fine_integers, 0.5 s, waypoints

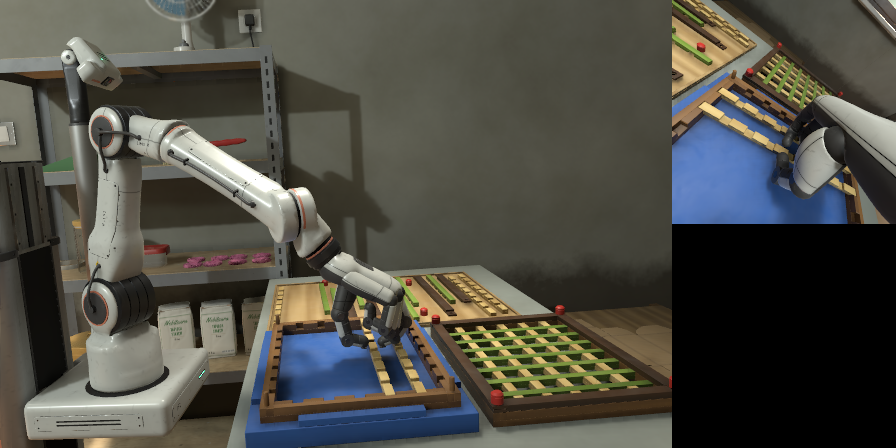R 595 -147 806, -1 2 -100, 100 8 -1, 4, tips 24 49 155, 25 85 157, 9 64 89, -15 61 80, -32 60 73. Base. Camera 593 -1077 1171, -6 99 -14, 100 5 -6
59472,-14678,80631,-21182,-22895,-144,441,2412,4860,15478,2514,8488,15701,906,6375,8945,-1476,6087,7967,-3171,5969,7262,0,0,0

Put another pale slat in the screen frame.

57232,-9872,84560,-21101,-22982,-164,527,2416,4735,15478,2462,8611,15692,908,6187,10375,-1458,5753,8834,-3095,5664,8051,-1,-15,0
